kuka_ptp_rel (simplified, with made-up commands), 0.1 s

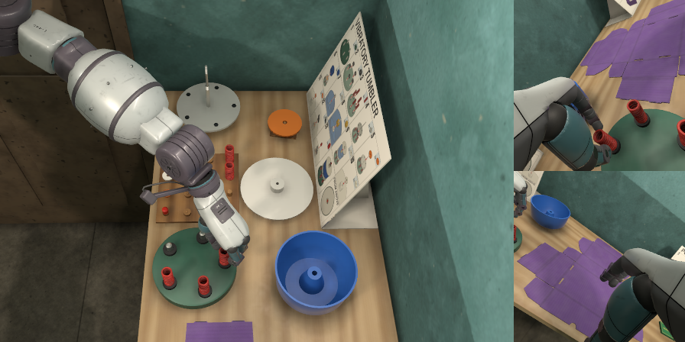R joints 54 42 -37 137 30 -104 55, 563 -149 207, 0 -1 -100, 100 0 0, 119, tips 21 -14 152, 30 130 154, 6 130 154. L joints 95 53 -91 94 83 -40 -7, 764 214 85, 1 1 -100, -68 74 0, 14, tips 22 -34 153, 24 -82 155, 9 -56 79. Torso joints 495. Base. Camera 756 -258 1098, 7 55 -83, 100 -8 3

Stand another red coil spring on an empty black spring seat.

L: GRIP(15.4)
L: SET_thumb({thumb_x -0.6, thumb_y 1.2, thumb_z 0.0})
L: SET_middle({middle_x 0.0, middle_y 1.0, middle_z 4.6})
